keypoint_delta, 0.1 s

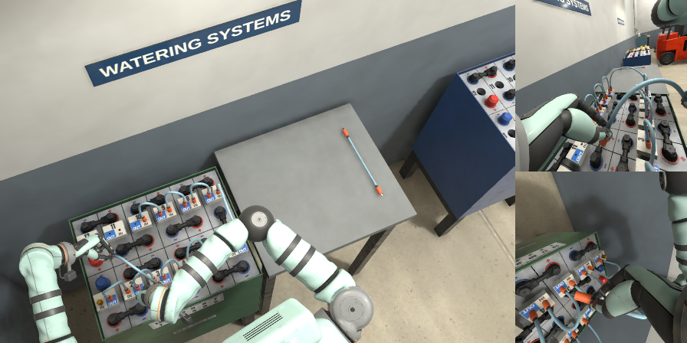R -243 1339 319, 14 73 67, -90 38 -22, 0, tips 13 32 104, 13 47 106, 5 38 53. L -378 1340 399, 51 85 -16, -39 7 -92, 0, tips 11 -32 105, 13 -48 107, 5 -38 52. Base. Camera 2394, 2 90 44, 100 -2 0

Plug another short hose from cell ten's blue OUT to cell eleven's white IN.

R498502509495497504495496504t507542470i511456464m500500499 L493501504505497502503497502t504474488i506529486m500500500 B500500500
